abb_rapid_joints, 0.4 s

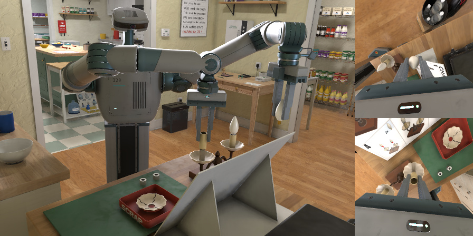R joints 110 -13 -94 70 -69 89 -84, 539 222 1083, 0 0 -100, -24 -97 0, 24. L joints -39 133 43 80 122 -91 121, 616 460 1184, 0 0 -100, 98 22 0, 34. Torso joints 686. Base. Camera 1479 -106 1473, -92 23 -31, 23 97 4
T_ROB_R: MoveAbsJ [110.2,-13.3,-94.5,69.6,-68.7,88.5,-84.5], vmax, fine, tool0;
T_ROB_R: g_MoveTo 24.4;
T_ROB_L: MoveAbsJ [-39.4,132.7,42.9,79.9,121.7,-90.7,121.5], vmax, fine, tool0;
T_ROB_L: g_MoveTo 33.6;
Set_torso [686.4];
Set_base [0.0,0.0,0.0];

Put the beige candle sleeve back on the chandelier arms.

T_ROB_R: MoveAbsJ [106.9,-13.1,-96.7,72.0,-71.3,85.3,-83.0], vmax, fine, tool0;
T_ROB_R: g_MoveTo 22.6;
T_ROB_L: MoveAbsJ [-39.3,132.7,42.9,79.9,121.7,-90.7,121.5], vmax, fine, tool0;
T_ROB_L: g_MoveTo 30.7;
Set_base [0.1,-0.1,0.0];
